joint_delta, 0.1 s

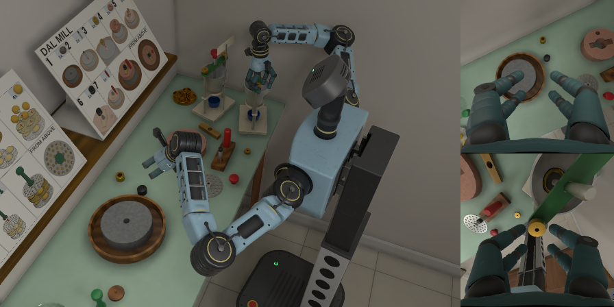R joints 125 67 -108 111 -65 102 -20, 391 -279 263, -14 6 -99, -42 -91 1, 34, tips 18 -25 131, 19 25 131, -19 25 131, -19 -25 131. L joints 112 81 -88 128 -94 81 -59, 466 283 299, 55 -7 -83, -27 -96 -10, 39, tips 18 27 131, 19 -28 131, -19 -27 131, -19 27 131. Torso joints 731. Base. Camera -149 1011 1386, 31 -61 -73, -87 -49 4

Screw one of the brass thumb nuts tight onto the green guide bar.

R476488526506458543105499t500500500i500500500m500500500r500500500 L500500500501499499500501t500500500i500500500m500500500r500500500 B500500500
